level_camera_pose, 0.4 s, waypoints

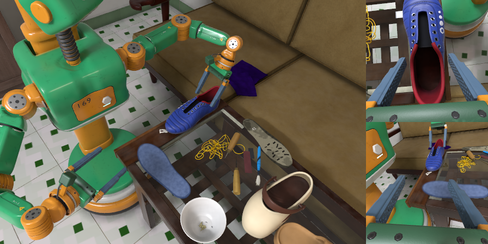R -198 648 399, 48 27 83, 79 28 -55, 80. L 91 754 757, -41 86 -30, -61 -1 79, 78. Camera 1273, 0 77 64, 100 -1 0
R451662350548527583579528445080 L523688439459586470439499579078

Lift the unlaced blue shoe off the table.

L521694438460586470439499579078
